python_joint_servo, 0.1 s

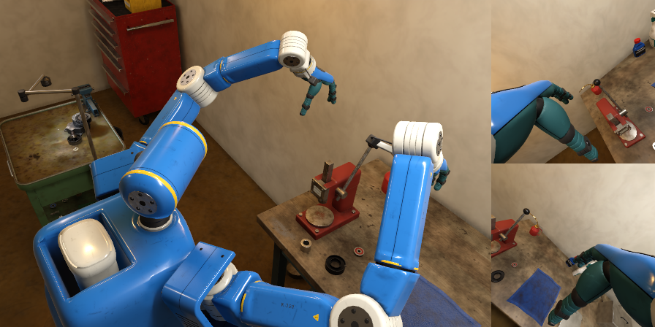R joints 105 89 -56 90 96 -98 28, 517 -352 626, 0 0 -100, 100 0 0, 96, tips 15 -12 123, 21 106 124, 4 106 125. L joints 112 46 -60 74 80 -98 51, 618 61 599, 0 0 -100, -100 -1 0, 96, tips 15 12 123, 21 -105 124, 4 -106 125. Torso joints 687. Base. Camera -166 -658 1254, 45 62 -64, 81 -58 1
right.servo_j([1.837, 1.551, -0.969, 1.564, 1.674, -1.718, 0.487])
right.gripper.move(0.096)
right.move_thumb(0.015, -0.012, 0.123)
right.move_index(0.021, 0.106, 0.124)
right.move_middle(0.004, 0.106, 0.125)
left.servo_j([1.955, 0.808, -1.046, 1.292, 1.403, -1.703, 0.897])
left.gripper.move(0.096)
left.move_thumb(0.015, 0.012, 0.123)
left.move_index(0.021, -0.105, 0.124)
left.move_middle(0.004, -0.106, 0.125)
torso.move(0.687)
base.move(0.000, 0.000, 0.000)

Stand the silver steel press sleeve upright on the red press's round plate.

right.servo_j([1.833, 1.557, -0.969, 1.562, 1.676, -1.715, 0.480])
left.servo_j([1.899, 0.842, -1.039, 1.446, 1.383, -1.686, 1.033])
left.gripper.move(0.080)
left.move_thumb(0.015, 0.001, 0.124)
left.move_index(0.021, -0.094, 0.125)
left.move_middle(0.004, -0.094, 0.125)
